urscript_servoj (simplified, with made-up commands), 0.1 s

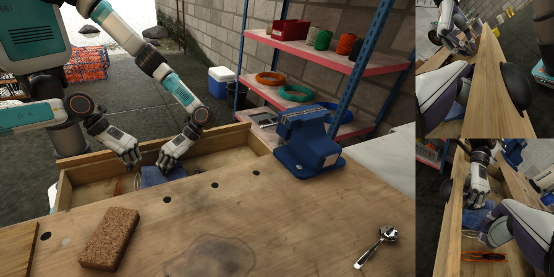R joints 47 34 -86 111 13 -64 64, 424 -7 92, 2 -1 -100, 91 41 2, 12, tips 15 34 122, 21 61 122, 4 61 123, -12 62 119, -27 63 108. L joints 44 18 -50 41 95 -82 -108, 484 103 21, -10 -19 -98, 34 92 -21, 32, tips 15 -26 122, 21 -69 123, 4 -76 122, -12 -79 120, -27 -81 107. Torso joints 475. Camera 915 -318 566, -44 69 -58, 84 55 2
right: servoj([0.8181, 0.5948, -1.5070, 1.9337, 0.2355, -1.1091, 1.1106])
right: rq_move(222)
right: set_thumb([0.015, 0.034, 0.122])
right: set_index([0.021, 0.061, 0.122])
right: set_middle([0.004, 0.061, 0.123])
right: set_ring([-0.012, 0.062, 0.119])
right: set_little([-0.027, 0.063, 0.108])
left: servoj([0.7704, 0.3204, -0.8672, 0.7144, 1.6570, -1.4267, -1.8918])
left: rq_move(168)
left: set_thumb([0.015, -0.026, 0.122])
left: set_index([0.021, -0.069, 0.123])
left: set_middle([0.004, -0.076, 0.122])
left: set_ring([-0.012, -0.079, 0.120])
left: set_little([-0.027, -0.081, 0.107])
set_torso([0.475])

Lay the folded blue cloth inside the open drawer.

right: set_thumb([0.015, 0.035, 0.122])
right: set_middle([0.004, 0.060, 0.122])
right: set_ring([-0.012, 0.061, 0.119])
left: servoj([0.7695, 0.3197, -0.8684, 0.7145, 1.6556, -1.4253, -1.8904])
left: rq_move(160)
left: set_index([0.021, -0.068, 0.123])
left: set_middle([0.004, -0.083, 0.123])
left: set_ring([-0.012, -0.083, 0.120])
left: set_little([-0.027, -0.085, 0.106])
